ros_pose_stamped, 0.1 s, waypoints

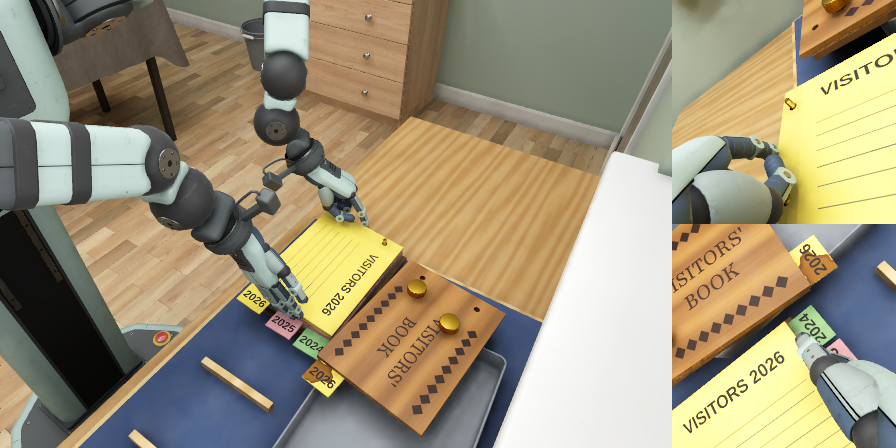R 434 197 118, 19 90 -40, 31 -44 -84, 25, tips 46 87 62, 22 121 81, 4 128 86, -14 121 83. L 394 342 50, 1 -8 -100, -86 -51 3, 0, tips 27 -66 79, 25 -92 102, 4 -34 54, -8 -31 49. Base. Camera 717 -154 595, -40 61 -68, 84 55 1
right_pose: {position: {x: 0.4342, y: 0.1965, z: 0.1181}, orientation: {x: -0.834, y: -0.082, z: -0.163, w: 0.521}}
right_gripper: {position: 0.0249}
right_thumb: {thumb_x: 0.0465, thumb_y: 0.0871, thumb_z: 0.0620}
right_index: {index_x: 0.0221, index_y: 0.1214, index_z: 0.0807}
right_middle: {middle_x: 0.0036, middle_y: 0.1278, middle_z: 0.0864}
right_ring: {ring_x: -0.0144, ring_y: 0.1206, ring_z: 0.0831}
left_pose: {position: {x: 0.3936, y: 0.3419, z: 0.0499}, orientation: {x: 0.869, y: -0.493, z: 0.024, w: 0.031}}
left_gripper: {position: 0.0000}
left_thumb: {thumb_x: 0.0273, thumb_y: -0.0657, thumb_z: 0.0794}
left_index: {index_x: 0.0247, index_y: -0.0923, index_z: 0.1020}
left_middle: {middle_x: 0.0044, middle_y: -0.0337, middle_z: 0.0539}
left_ring: {ring_x: -0.0081, ring_y: -0.0313, ring_z: 0.0492}
base: {forward: 0.0000, left: 0.0000, turn_left: 0.000}

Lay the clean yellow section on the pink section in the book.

right_pose: {position: {x: 0.4336, y: 0.2064, z: 0.1153}, orientation: {x: -0.819, y: -0.080, z: -0.162, w: 0.544}}
right_gripper: {position: 0.0102}
right_thumb: {thumb_x: 0.0464, thumb_y: 0.0875, thumb_z: 0.0626}
right_index: {index_x: 0.0222, index_y: 0.1225, index_z: 0.0799}
right_middle: {middle_x: 0.0046, middle_y: 0.1138, middle_z: 0.0994}
right_ring: {ring_x: -0.0141, ring_y: 0.1079, ring_z: 0.0935}
left_pose: {position: {x: 0.3939, y: 0.3351, z: 0.0443}, orientation: {x: 0.861, y: -0.507, z: 0.024, w: 0.039}}
left_thumb: {thumb_x: 0.0271, thumb_y: -0.0652, thumb_z: 0.0792}
left_index: {index_x: 0.0333, index_y: -0.0781, index_z: 0.1047}
left_middle: {middle_x: 0.0044, middle_y: -0.0328, middle_z: 0.0543}
left_ring: {ring_x: -0.0080, ring_y: -0.0313, ring_z: 0.0499}
base: {forward: 0.0000, left: 0.0001, turn_left: 0.000}
